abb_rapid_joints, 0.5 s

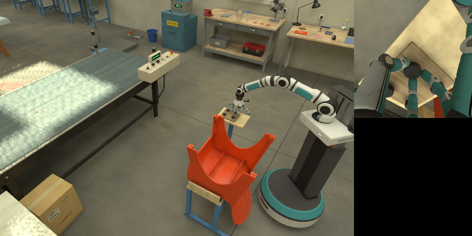R joints 55 69 59 0 52 -87, 457 -561 412, 0 0 -100, 85 53 0, 30, tips 0 -23 148, 112 -37 130, 13 18 148, -14 19 148, -112 -37 130. Torso joints 805. Base. Camera 1503 1125 1840, -20 -76 -62, -97 25 0
MoveAbsJ [54.7,69.1,58.8,0.1,52.2,-86.7], vmax, fine, tool0;
g_MoveTo 30.1;
Set_thumb [0.0,-22.9,147.6];
Set_index [111.7,-36.5,129.9];
Set_middle [13.2,18.1,147.6];
Set_ring [-14.3,18.9,147.6];
Set_little [-111.8,-36.6,129.8];
Set_torso [805.0];
Set_base [0.0,0.0,0.0];

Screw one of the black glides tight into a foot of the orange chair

MoveAbsJ [53.2,53.6,74.3,0.0,52.2,-97.6], vmax, fine, tool0;
g_MoveTo 13.6;
Set_thumb [0.0,-9.1,139.9];
Set_index [100.7,-32.9,138.4];
Set_middle [6.2,8.2,141.2];
Set_ring [-6.8,9.4,141.1];
Set_little [-100.8,-33.0,139.2];
Set_base [0.0,0.2,0.0];
